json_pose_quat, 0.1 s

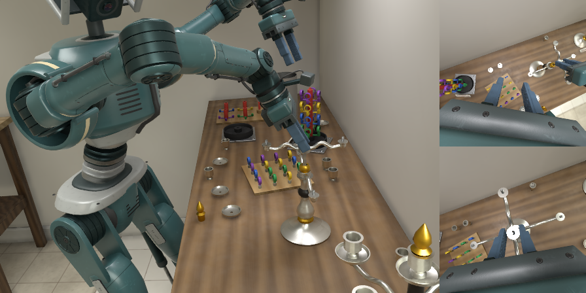R 508 39 1044, 46 11 -88, 23 -97 -1, 27. L 437 262 1184, 41 -10 -91, -25 -97 0, 39. Base. Camera 684 -807 1439, -38 83 -41, 92 37 -10
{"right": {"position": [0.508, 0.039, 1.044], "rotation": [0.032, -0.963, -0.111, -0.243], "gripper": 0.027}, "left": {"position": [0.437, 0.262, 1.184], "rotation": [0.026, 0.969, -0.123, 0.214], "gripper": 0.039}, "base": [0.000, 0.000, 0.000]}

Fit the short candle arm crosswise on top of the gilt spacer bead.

{"right": {"position": [0.507, 0.038, 1.032], "rotation": [0.033, -0.963, -0.120, -0.238], "gripper": 0.000}}
